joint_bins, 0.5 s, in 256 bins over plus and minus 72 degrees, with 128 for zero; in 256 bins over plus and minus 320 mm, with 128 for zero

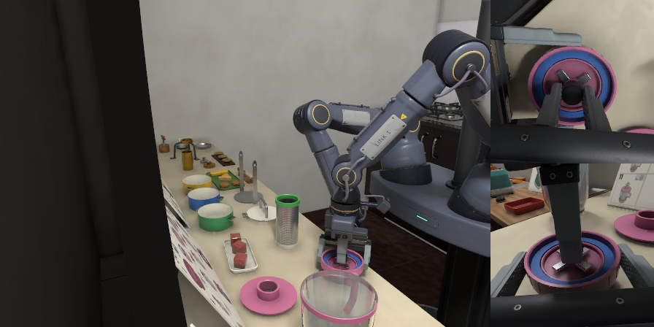R joints -5 82 1 113 142 77 -25, 452 87 44, 62 77 -14, 78 -63 0, 103. L joints -17 49 -4 102 -28 37 -2, 457 92 63, 0 0 -100, 64 77 0, 24. Torso joints 513. Base. Camera 937 769 572, -30 -90 -31, -94 33 -3

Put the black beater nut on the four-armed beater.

128 128 128 128 128 128 128 220 144 129 150 128 103 136 47 0 128 128 128 128
